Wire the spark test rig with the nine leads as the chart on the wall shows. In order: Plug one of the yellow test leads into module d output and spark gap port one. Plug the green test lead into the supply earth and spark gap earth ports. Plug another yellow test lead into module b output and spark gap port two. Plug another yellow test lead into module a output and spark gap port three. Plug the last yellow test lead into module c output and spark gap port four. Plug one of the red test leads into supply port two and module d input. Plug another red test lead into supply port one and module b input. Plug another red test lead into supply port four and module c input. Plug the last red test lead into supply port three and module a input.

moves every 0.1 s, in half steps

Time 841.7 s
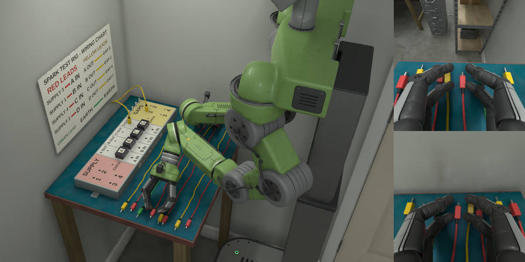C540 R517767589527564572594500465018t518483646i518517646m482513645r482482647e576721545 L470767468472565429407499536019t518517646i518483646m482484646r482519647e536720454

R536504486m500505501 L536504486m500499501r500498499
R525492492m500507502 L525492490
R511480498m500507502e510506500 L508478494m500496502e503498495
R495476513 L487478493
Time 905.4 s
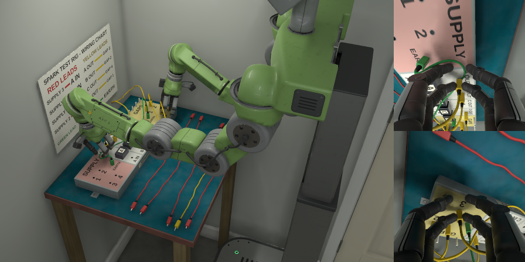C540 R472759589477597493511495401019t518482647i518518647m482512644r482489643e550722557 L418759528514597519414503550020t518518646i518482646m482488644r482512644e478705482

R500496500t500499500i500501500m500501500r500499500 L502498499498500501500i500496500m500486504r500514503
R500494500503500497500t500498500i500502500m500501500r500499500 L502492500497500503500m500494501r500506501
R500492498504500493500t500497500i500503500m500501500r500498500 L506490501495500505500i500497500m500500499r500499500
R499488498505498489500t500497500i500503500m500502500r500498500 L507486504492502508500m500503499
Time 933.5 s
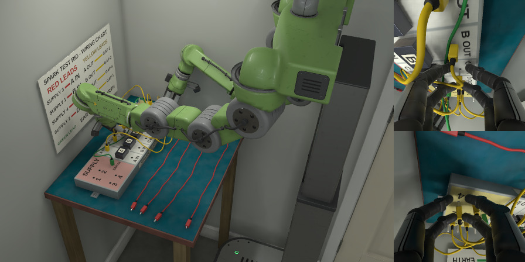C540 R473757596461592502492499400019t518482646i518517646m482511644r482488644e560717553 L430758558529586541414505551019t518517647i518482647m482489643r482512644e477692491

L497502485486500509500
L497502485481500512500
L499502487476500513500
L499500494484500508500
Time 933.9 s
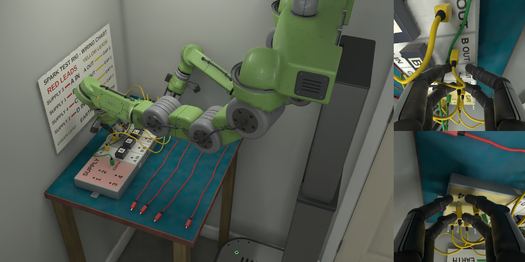C540 R473757596461592502492499400019t518482646i518517646m482511644r482488644e560717553 L429758555523593530414505550019t518517647i518482647m482489643r482512644e478692493

hold
L503502497498500501500
hold
hold
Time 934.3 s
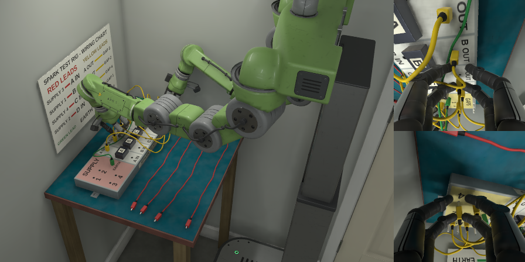C540 R473757596461592502492499400019t518482646i518517646m482511644r482488644e560717553 L429758555521594528414505550019t518517647i518482647m482489643r482512644e479691493

hold
hold
L503496497
L501492496
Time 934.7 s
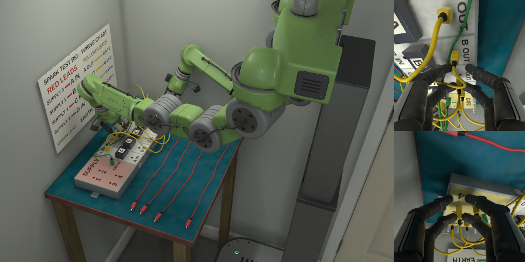C540 R473757596461592502492499400019t518482646i518517646m482511644r482488644e560717553 L429757555521594527414505550019t518517647i518482647m482489643r482512644e479691493

L498492493509502506500
L496494489518502512500
R503500497 L500500490514502512500
L501502496
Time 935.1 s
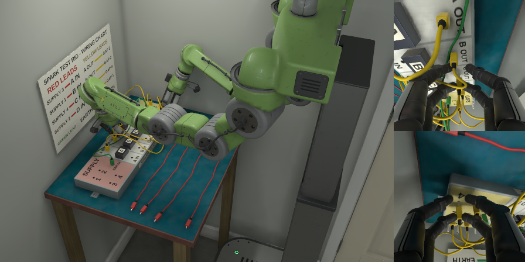C540 R473757596461592502492499400019t518482646i518517646m482511644r482488644e560717553 L428757553516593534414496551019t518517647i518482647m482489643r482512644e483697489

L503502503
L505504503
L503504503
L503504503
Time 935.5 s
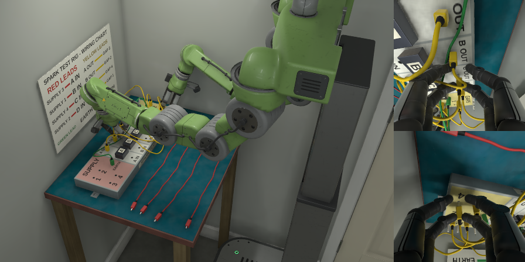C540 R473757596461592502492499400019t518482646i518517646m482511644r482488644e560717553 L428757555515593535414495551019t518517647i518482647m482489643r482512644e483698489

L504506499
L503508497
hold
hold
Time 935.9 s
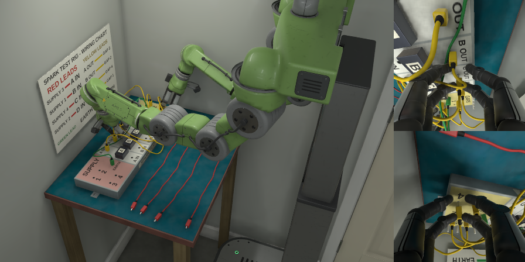C540 R473757596461592502492499400019t518482646i518517646m482511644r482488644e560717553 L428758555515592535414495551019t518517647i518482647m482489643r482512644e483698489

hold
L503500497
L503496497
L502494499
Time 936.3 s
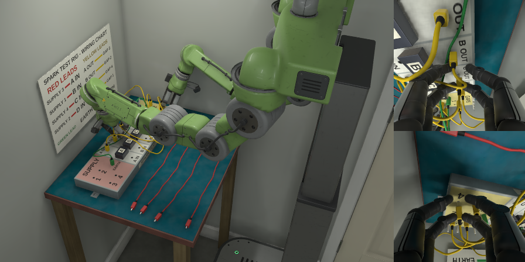C540 R473757596461592502492499400019t518482646i518517646m482511644r482488644e560717553 L428757554516592535414495551019t518517647i518482647m482489643r482512644e483698489

L502492499
L502494499
L504496501
L504500501
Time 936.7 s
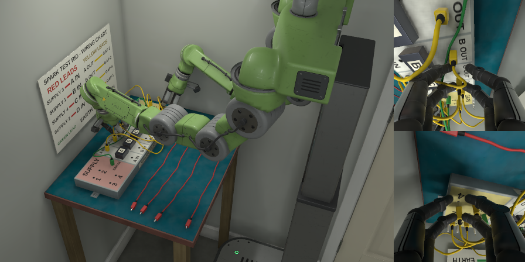C540 R473757596461592502492499400019t518482646i518517646m482511644r482488644e560717553 L429757555516593535414495552019t518517647i518482647m482489643r482512644e483698490

hold
L502502499
L502502499
L502504499
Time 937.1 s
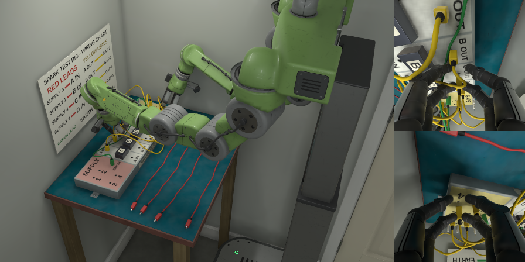C540 R473757596461592502492499400019t518482646i518517646m482511644r482488644e560717553 L429757555516593534414495552019t518517647i518482647m482489643r482512644e483698490

hold
L502502499
L502504499
hold
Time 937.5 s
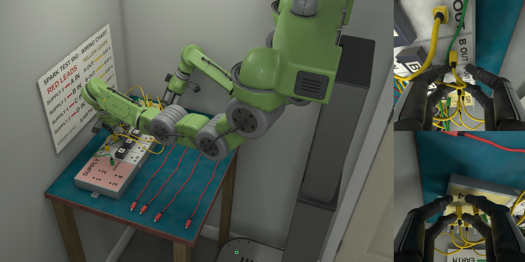C540 R473757596461592502492499400019t518482646i518517646m482511644r482488644e560717553 L429758555515593535414495551019t518517647i518482647m482489643r482512644e483698490

hold
hold
R506500499501500494500 L500500498491500504500
R511500498501500488500 L502500499481500510500
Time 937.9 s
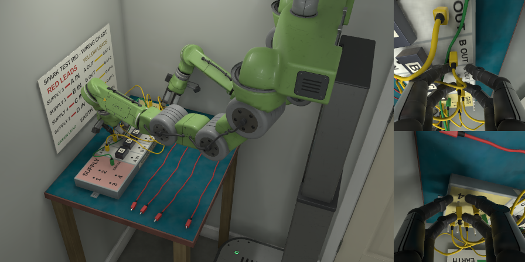C540 R473757596462593503492500400019t518482646i518517646m482511644r482488644e560717553 L429758555515593533414496552019t518517647i518482647m482489643r482512644e483697490

R511502498498500481500 L504500501475500517500
R508502500497500477500 L504500501473500518500
R504502501497500479500 L502504500481500512500
R502506499497500485500 L500508498490500506500
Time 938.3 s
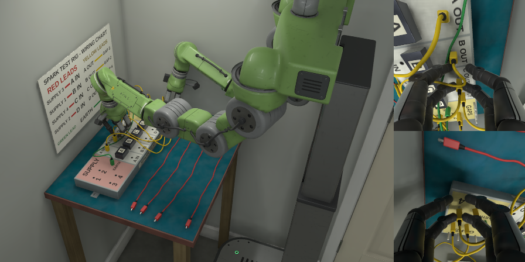C540 R475758597476597502492500400019t518482646i518517646m482511644r482488644e555713556 L429758555505598517415495552019t518517647i518482647m482489643r482512644e485696495

R500508498499500496500 L501510496498500501500
R500508498501500504500 L501508496502498499500
L501508494
L501506494502500499500
